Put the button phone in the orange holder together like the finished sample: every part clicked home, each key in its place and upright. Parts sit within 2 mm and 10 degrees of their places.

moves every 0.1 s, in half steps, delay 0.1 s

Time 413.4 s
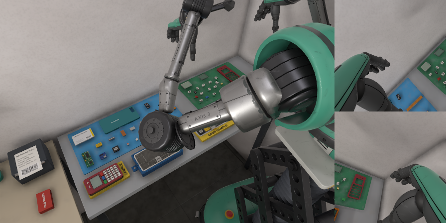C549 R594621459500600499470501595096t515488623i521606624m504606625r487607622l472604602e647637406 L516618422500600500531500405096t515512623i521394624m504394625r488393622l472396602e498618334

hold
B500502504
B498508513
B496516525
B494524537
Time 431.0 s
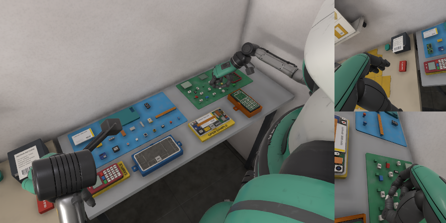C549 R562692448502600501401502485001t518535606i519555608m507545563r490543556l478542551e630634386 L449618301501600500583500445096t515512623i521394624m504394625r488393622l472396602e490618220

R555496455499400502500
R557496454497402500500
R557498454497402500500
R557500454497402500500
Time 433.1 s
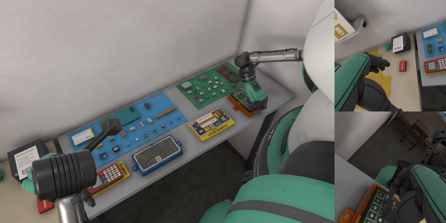C549 R592696422501600500553500415001t518535606i519556608m507545563r490543556l478542551e638613401 L449618301501600500583500445096t515512623i521394624m504394625r488393622l472396602e490618220

Rt500498500
Ri500502500
Rt500499500i500503500m500499504r500499502l500499502
Rt500501500m500498507r500498506l500499503
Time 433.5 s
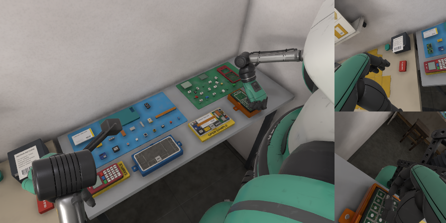C549 R592696422501600500552500415002t518533606i519557608m507545563r490543556l478542551e638613401 L449618301501600500583500445096t515512623i521394624m504394625r488393622l472396602e490618220

R500494500m500498507r500499504
R500488500t500502500i500497500m499500508r500498508l501498507
R497490497t500505500i500495500
R495498496i500495500
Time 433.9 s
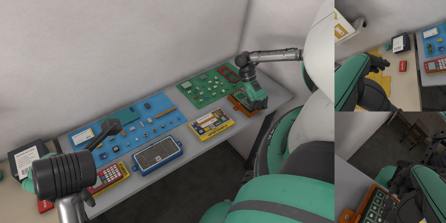C549 R592695422501600501552500415001t518534606i519559608m506543571r490541561l478540555e638612402 L449618301501600500583500445096t515512623i521394624m504394625r488393622l472396602e490618220

R497506497i501495499m500500501
R498512499500502500500i501496499
R500516500500508500500t499501500i500497500
R500520500500514500500t500503501
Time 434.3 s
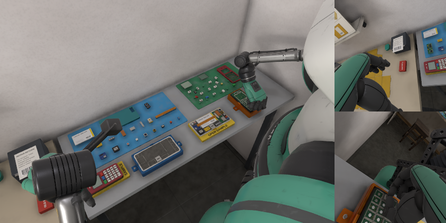C549 R592695422501600500552500415000t518539606i520552607m506543574r490540566l479539560e637613401 L449618301501600500583500445096t515512623i521394624m504394625r488393622l472396602e490618220

R500526500499512502500
R501528498
R501530498
hold
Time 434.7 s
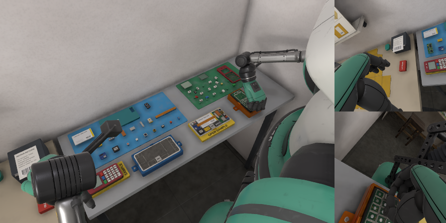C549 R592696422501600501546500411000t517540605i519552606m506543574r490540566l479539560e637614401 L449618300501600500583500445096t515512623i521394624m504394625r488393622l472396602e490618220

Rt500501502
Rt500498501i499501502
R503526497t500499501i500500501m500500499r500500499l500500499
R501506498t500499502i499502502
R500486503500504500500t500496503i499505503m501500500r499500500
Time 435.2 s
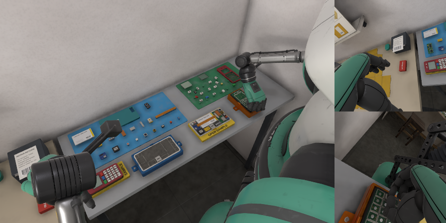C549 R592696422501600501546500411000t518539603i520552604m506544574r490540566l479539559e637614401 L449618300501600500583500445096t515512623i521394624m504394625r488393622l472396602e490618220

R494478519500520500500t500491504i498511503m500500501r500500501
R488476540500540500500t500491502i499510501l500500501
R481484561500558500500
R476492575500572500500t500498499
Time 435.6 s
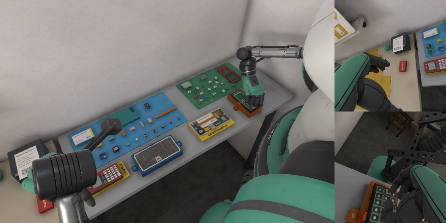C549 R590692428501600501526500404007t518531607i518563607m506543574r490540566l478539559e637613401 L449618301501600500583500445096t515512623i521394624m504394625r488393622l472396602e490618220

R471498584500582500500
R470500588500588500500
R470502591503588500500
R472506590503586500500
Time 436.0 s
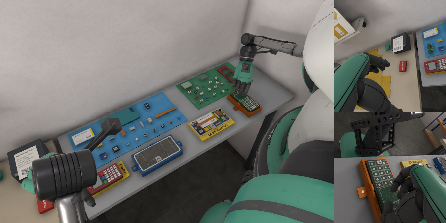C549 R583692448501600499458500409009t518530606i518564607m506543574r490540566l478539560e626619404 L449618301500600500583500445096t515512623i521394624m504394625r488393622l472396602e490618220

R474510581503578500500
R477514568503568500500
R483518552503550500500
R490520536503534500500
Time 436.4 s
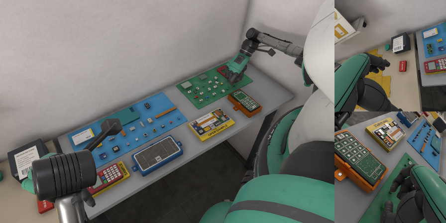C549 R579695461501600499422500438009t518530606i518564607m506543574r490540566l478539560e619620406 L449618301501600500583500445096t515512623i521394624m504394625r488393622l472396602e490618220

R496512520503518500500
hold
hold
hold
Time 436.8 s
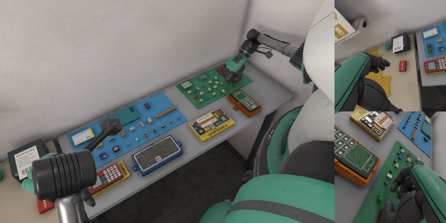C549 R578697465501600499415500447009t518530606i518564607m506543574r490540566l478539560e615620407 L449618301501600500583500445096t515512623i521394624m504394625r488393622l472396602e490618220

R505512494500504500500t500501500i500499500
R509522487500508500500t500503499i500497499m500500498r500500498l501501498
R506522490t500501500i500499500m500500499r499500500l501500500
R503514497t500503499i500498499m500500499r500500499l500500499
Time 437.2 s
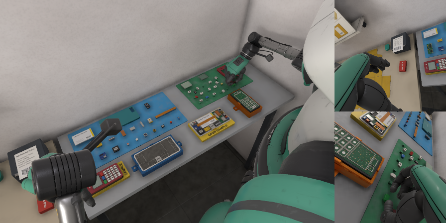C549 R579700463501600500413501450006t518532606i518562607m506543573r490540565l479539559e617622405 L449618301501600500583500445096t515512623i521394624m504394625r488393622l472396602e490618220

R500508500t500500501i500499500m500500501r500500501l500500501
Rt500499501i500500501
hold
Rt500502500i500498500
Rt500505500i500495500
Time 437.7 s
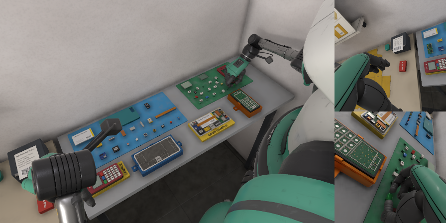C549 R579701463501600500413501450006t518531606i518562608m506543574r490540566l479539560e616622405 L449618301501600500583500445096t515512623i521394624m504394625r488393622l472396602e490618220

hold
Ri501495500
Rt500499499i500499499
Rt501501498i501496498m500500498r500500498l500500498
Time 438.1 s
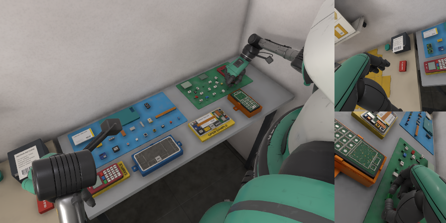C549 R579701463501600500413501450002t517534607i518559609m506543574r490540566l479539560e616622405 L449618301501600500583500445096t515512623i521394624m504394625r488393622l472396602e490618220

Rt501504497i501496497m500500497r500500497
Rm500500497l501500497
Rt500506498i501495498m500500497r500500497
Rm500500497r500500497l501501497
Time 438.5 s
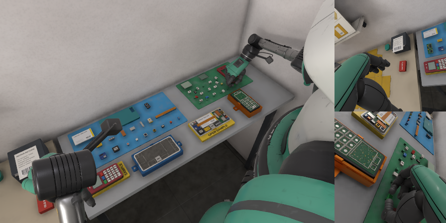C549 R579701463501600500413501450002t518534606i519558608m506543571r490540563l479539557e616622405 L449618301501600500583500445096t515512623i521394624m504394625r488393622l472396602e490618220

Rm500500497r500500497
R500498500m500500497r500500497l500500498
R500490500m500500497r500500497l500500498
R501478496
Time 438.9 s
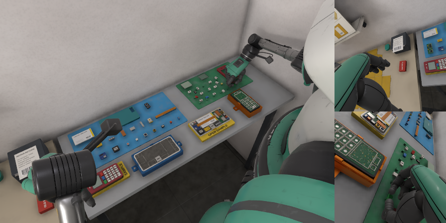C549 R579701463501600500413501450002t517534607i519558608m506544567r490540560l479540554e616622405 L449618301501600500583500445096t515512623i521394624m504394625r488393622l472396602e490618220

R503468479m500500497r500501498l500501498
R506464454
R506470423500498500500
R508478400m500501499r499501499l500501499
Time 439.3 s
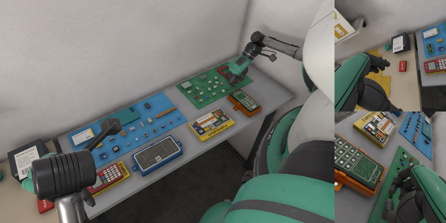C549 R580694454501600500414501450002t517534607i519558608m506544564r491541558l479541552e632622398 L449618301501600500583500445096t515512623i521394624m504394625r488393622l472396602e490618220

R507490395499498502500
R505498406499496502500
R504506429m500501499r500501499l500500499e539498459
R504512453e524498473
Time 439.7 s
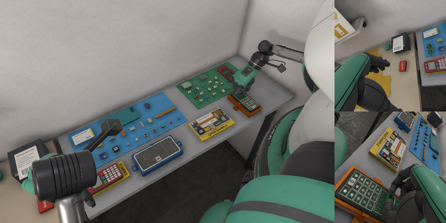C549 R581692436501600501415501448003t517534607i519558608m506544563r490541557l478542552e644622388 L449618301501600500583500445096t515512623i521394624m504394625r488393622l472396602e490618220

R501510477
hold
hold
hold
R501504498
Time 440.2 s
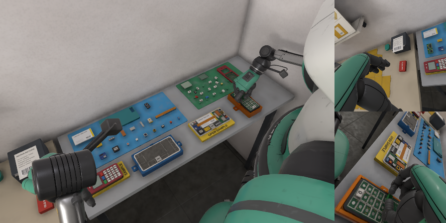C549 R581694432501600500415501448003t517534607i519558608m506545562r490542556l478542551e647622384 L449618301501600500583500445096t515512623i521394624m504394625r488393622l472396602e490618220

R501508498499498502500
R500510500
R500506500t501504498i500496498r500501500
Rt500501499i500499499
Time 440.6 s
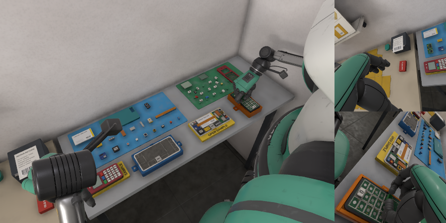C549 R581696432500600499415500447003t517534607i519558608m506545562r490542556l478542551e646622384 L449618301501600500583500445096t515512623i521394624m504394625r488393622l472396602e490618220

R500500500t500499500i500501500r500499500
Rt500499500i500502500r500499500
Rt500498500
Rt500499500i500502500m500499504r500499502l500499501
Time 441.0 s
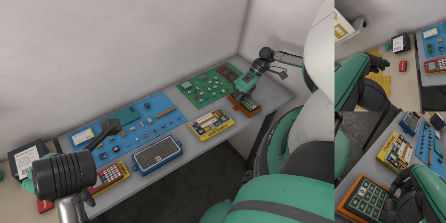C549 R581696431500600500415500447004t518533607i519560608m506545562r490542556l478542551e646623384 L449618301501600500583500445096t515512623i521394624m504394625r488393622l472396602e490618220

R500498500m500499506r500499506l501498505
R500494500i500501500l500499504
R500490500t500503500i500497500m500499509r500500508l501499507
Rt500505500i500495500r500500505
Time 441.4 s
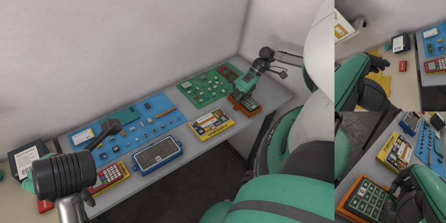C549 R581695432500600500415500447005t518532607i519561608m506544568r490541562l478540555e646622384 L449618301501600500583500445096t515512623i521394624m504394625r488393622l472396602e490618220

R499498502i500495500
R497500503i500495500
R497500503i501495500
R497506500t500501500i501495500
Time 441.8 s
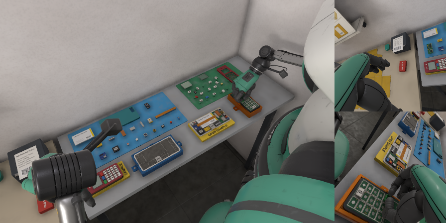C549 R581695432500600500415500447000t518537607i519556608m506543574r490540566l479539559e646622384 L449618301501600500583500445096t515512623i521394624m504394625r488393622l472396602e490618220

R498512499500502500500t500502500
R500516500500508500500t500504500
R503522500500514500500
R506528500501512498500t500503501
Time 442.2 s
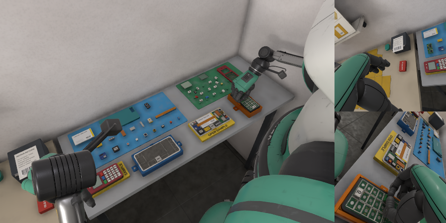C549 R580696432500600500414500449000t517539606i520551607m506543575r490540566l479539559e646623384 L449618301501600500583500445096t515512623i521394624m504394625r488393622l472396602e490618220

R504532498
R504532498
Ri499500502
hold
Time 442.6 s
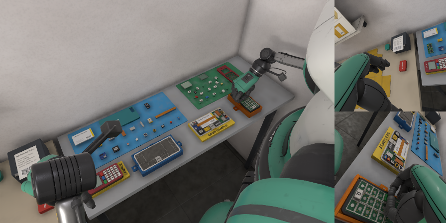C549 R580696432500600501411500454000t517540605i520551606m506543575r490540566l479539559e646623383 L449618300500600501583500445096t515512623i521394624m504394625r488393622l472396602e490618220

hold
R504510498t501496502i499507502
R504490501498504499500t501494503i498509503
R497482516499520502500t501490502i498513502
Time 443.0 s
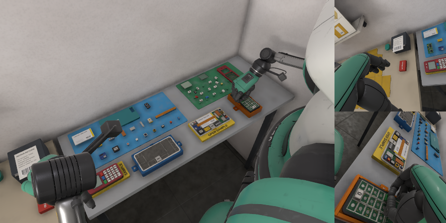C549 R581696432500600501411501454000t517540605i519552606m506543575r490540566l479539559e646623383 L449618300501600500583500445096t515512623i521394624m504394625r488393622l472396602e490618220

R487480533500542503500i499508501
R480486547500562500500t500497500i500502500
R477492560500574500500
R473498570500582500500t500501500i500498500
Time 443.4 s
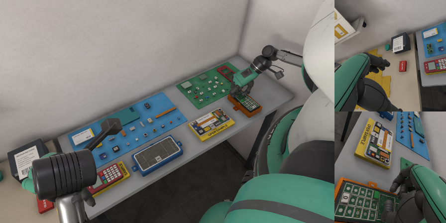C549 R579693438500600500402500480007t518531607i518563608m506543575r490540566l479539559e647624381 L449618301501600500583500445096t515512623i521394624m504394625r488393622l472396602e490618220

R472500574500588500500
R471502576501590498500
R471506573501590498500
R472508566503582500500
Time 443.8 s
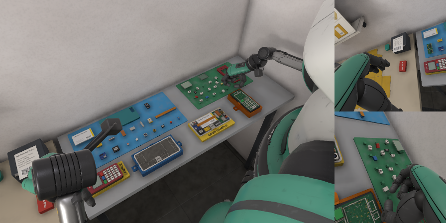C549 R573693454500600499409501542005t518532607i518562608m506543575r490540566l479539559e643628380 L449618301500600500583500445096t515512623i521394624m504394625r488393622l472396602e490618220

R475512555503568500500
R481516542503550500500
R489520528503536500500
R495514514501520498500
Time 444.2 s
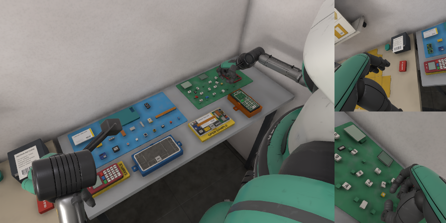C549 R568696466499600499441500581005t518532607i518562608m506543575r490540566l479539559e632636380 L449618301501600500583500445096t515512623i521394624m504394625r488393622l472396602e490618220

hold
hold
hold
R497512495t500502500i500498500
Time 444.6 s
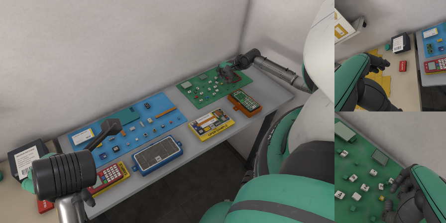C549 R567698468500600500449500586005t518532607i518562608m506543575r490540566l479539559e629638379 L449618301501600500583500445096t515512623i521394624m504394625r488393622l472396602e490618220

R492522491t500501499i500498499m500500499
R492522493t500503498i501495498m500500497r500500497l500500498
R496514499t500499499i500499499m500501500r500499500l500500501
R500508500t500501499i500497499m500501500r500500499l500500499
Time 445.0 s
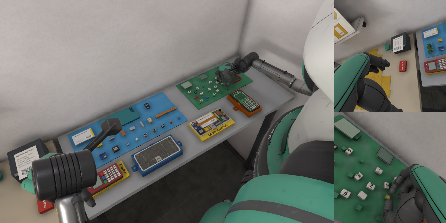C549 R566702466500600500449500586002t518534606i518559607m506543573r490540565l479539558e627639379 L449618301501600500583500445096t515512623i521394624m504394625r488393622l472396602e490618220

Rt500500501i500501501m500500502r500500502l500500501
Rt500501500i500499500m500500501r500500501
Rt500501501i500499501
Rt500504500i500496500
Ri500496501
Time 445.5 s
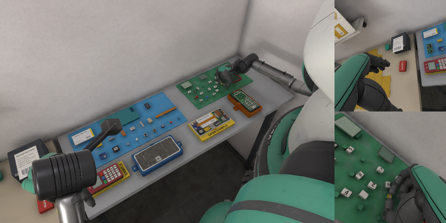C549 R566702466500600500448500586001t518535606i518558608m507544574r490540566l479539559e627639378 L449618301501600500583500445096t515512623i521394624m504394625r488393622l472396602e490618220

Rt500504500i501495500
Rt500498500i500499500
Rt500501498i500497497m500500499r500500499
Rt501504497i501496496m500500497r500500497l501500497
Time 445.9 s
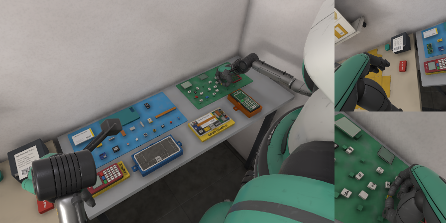C549 R566702466500600500448500586000t517537607i519555609m507544574r490540566l479539559e627639378 L449618301501600500583500445096t515512623i521394624m504394625r488393622l472396602e490618220

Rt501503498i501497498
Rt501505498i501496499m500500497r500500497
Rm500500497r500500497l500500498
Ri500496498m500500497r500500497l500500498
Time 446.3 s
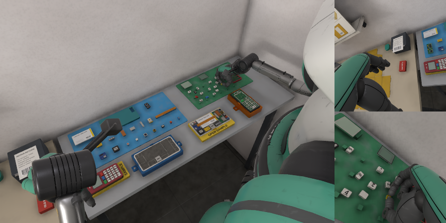C549 R566702466500600500448500586000t518536606i519555607m507544571r490540563l479539557e627639378 L449618301501600500583500445096t515512623i521394624m504394625r488393622l472396602e490618220

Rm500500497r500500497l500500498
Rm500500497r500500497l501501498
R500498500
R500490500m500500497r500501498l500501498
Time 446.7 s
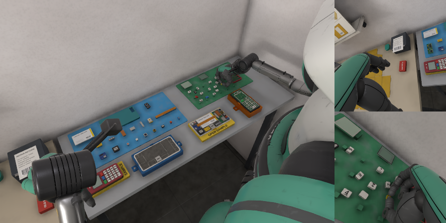C549 R566702466500600500448500586000t518536606i519555608m507544567r491540560l479540554e627639378 L449618301501600500583500445096t515512623i521394624m504394625r488393622l472396602e490618220

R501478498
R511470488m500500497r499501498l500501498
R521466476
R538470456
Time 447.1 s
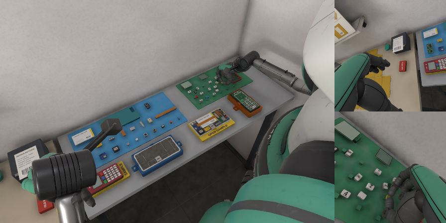C549 R567697465500600500448500586000t518536606i519555608m507544564r490541557l479541552e632638376 L449618301501600500583500445096t515512623i521394624m504394625r488393622l472396602e490618220

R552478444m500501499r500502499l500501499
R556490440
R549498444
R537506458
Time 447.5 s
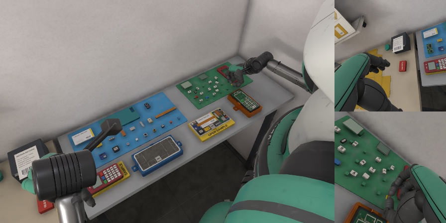C549 R578693453500600500449500586000t518536606i519555608m507545563r490542556l478542551e642636364 L449618301501600500583500445096t515512623i521394624m504394625r488393622l472396602e490618220

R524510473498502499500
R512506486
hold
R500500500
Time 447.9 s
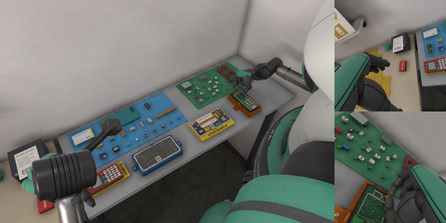C549 R582695448500600500449500586000t518536606i519555608m507545563r490543556l478542551e645635360 L449618301501600500583500445096t515512623i521394624m504394625r488393622l472396602e490618220

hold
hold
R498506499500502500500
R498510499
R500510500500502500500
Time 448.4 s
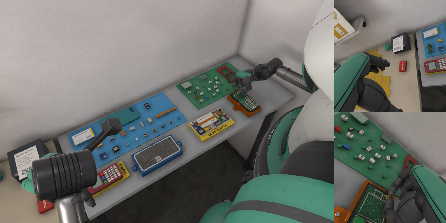C549 R582696448500600500450501587000t518536606i519555608m507545563r490543556l478542551e644635360 L449618301501600500583500445096t515512623i521394624m504394625r488393622l472396602e490618220

R500506500t500504498i500497498
Rt500501499i500499499
R500500500t500499500i500501500
Rt500498500
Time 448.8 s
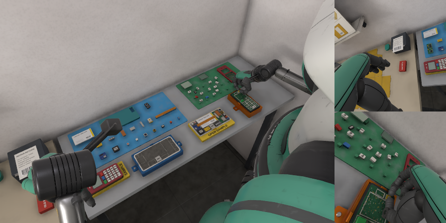C549 R582697448500600500450501587000t518536606i519555608m507545563r490543556l478542551e644636360 L449618301501600500583500445096t515512623i521394624m504394625r488393622l472396602e490618220

Ri500502500
R500494500t500499500i500503500m500499504r500500503l500498503
R500490500t500503500i500497500m499499512r500498510l501497509
Rt500505500
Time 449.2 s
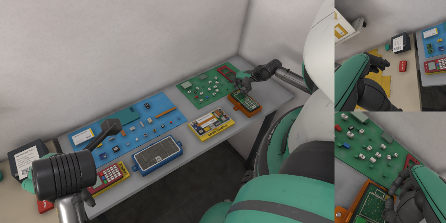C549 R582696448500600500450501587001t518535606i519557608m507544565r490542558l478541552e644636360 L449618301501600500583500445096t515512623i521394624m504394625r488393622l472396602e490618220

Ri500495500
Rt500504501i501496500l500500502
hold
R500506500t500503500
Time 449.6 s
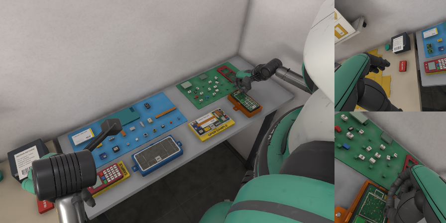C549 R582696448500600500450501587000t518540607i519552609m506544574r490541566l479539560e644635360 L449618301501600500583500445096t515512623i521394624m504394625r488393622l472396602e490618220

R500512500500502500500t500501499i500498499
R500516500500516500500t500502498i500496498m500500498r500500498l500500498
R503522497500528500500t501504497i501495497m501500497r500500497
R503528497500522500500t501505498i501495498l501500497
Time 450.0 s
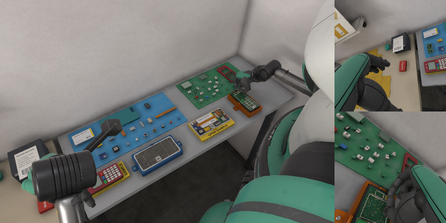C549 R582697448500600500457500590000t517540605i519551607m506544573r490541565l479539559e642637359 L449618301500600500583500445096t515512623i521394624m504394625r488393622l472396602e490618220

R504532498m500500497r500500497l501501497
Rm500500497r500500497
R503530497m500500497l500500498
Rm500500497r500500497l500500498
hold
